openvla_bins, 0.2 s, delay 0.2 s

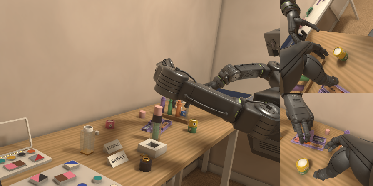R 301 39 1306, -34 91 -24, -85 -19 48, 60, tips 13 3 105, 20 75 105, 5 76 105, -8 34 56, -17 33 50. L 189 60 1240, -10 97 22, -88 2 -48, 58, tips 13 -4 104, 20 -75 105, 6 -75 105, -8 -34 55, -18 -33 50. Base. Camera 432, 10 -97 -21

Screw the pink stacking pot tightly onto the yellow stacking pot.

127 142 132 107 127 141 187 128 128 128 128 128 128 128 128 128 128 128 128 128 128 128 98 126 124 131 98 122 186 128 128 128 128 128 128 128 128 128 128 128 128 128 128 128 128 128 128
